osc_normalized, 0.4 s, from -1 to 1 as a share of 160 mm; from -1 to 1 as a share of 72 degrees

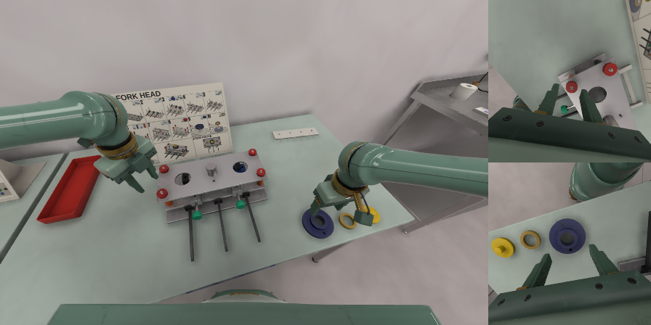R 348 -241 102, 0 0 -100, -21 98 0, 72. L 389 270 179, -1 1 -100, 90 -43 -1, 40. Base. Head 0 49. Camera 133 0 553, 66 0 -75, 0 -100 0

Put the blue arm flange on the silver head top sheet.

[-0.023, -0.032, -0.199, 0.002, -0.005, 0.008, -0.31, -0.001, 0.055, 0.052, -0.002, -0.008, 0.434, 0.27, 0.000, 0.000, 0.000, 0.000, 0.000]
